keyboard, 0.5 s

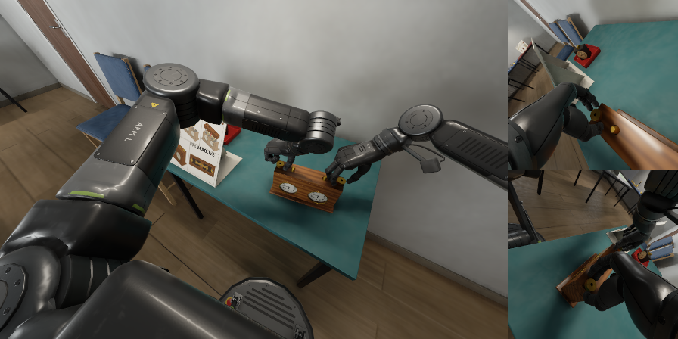R 258 426 312, 0 100 1, -100 0 6, 31, tips 15 24 124, 24 70 126, 6 70 125, -10 40 66, -22 39 60. L 76 426 386, 0 100 0, 63 0 -78, 30, tips 15 -24 124, 24 -69 125, 7 -70 125, -10 -41 66, -21 -40 59. Base. Camera 1346, -2 76 65, 100 3 0

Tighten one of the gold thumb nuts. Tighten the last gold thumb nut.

R> w1 e1 x11 thumb 0 5 0 index 0 -8 0 middle 0 -6 0 L> f1 e1 x10 thumb 0 -5 0 index 0 5 0 middle 0 6 0
